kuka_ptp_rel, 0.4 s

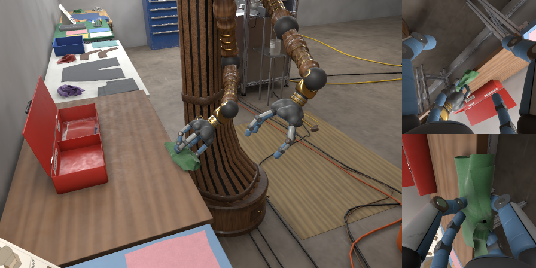R joints 77 -33 -10 117 -61 -65 -55, 38 -585 868, -56 -62 -55, 79 -18 -59, 24, tips 0 -17 181, 27 4 183, 3 27 182, -23 0 179. L joints -49 60 -34 26 65 -74 -170, 406 -546 991, -44 -40 -81, 70 -72 -2, 160, tips 0 89 179, 90 0 179, 0 -90 179, -90 0 179. Torso joints 530. Base. Camera 654 -1505 1599, -42 75 -51, 88 47 -3

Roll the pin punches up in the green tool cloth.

R: PTP_REL {A1 -0.02, A2 -0.06, A3 0.01, A4 0.14, A5 0.03, A6 -0.04, A7 -0.07}
R: GRIP(7.8)
R: SET_thumb({thumb_x 0.0, thumb_y -1.9, thumb_z 0.0})
R: SET_index({index_x 3.0, index_y 0.4, index_z -0.3})
R: SET_middle({middle_x -0.4, middle_y -3.7, middle_z 0.3})
L: PTP_REL {A1 0.06, A2 -0.08, A3 -0.03, A4 0.20, A5 -0.03, A6 -0.04, A7 0.10}
L: GRIP(159.5)
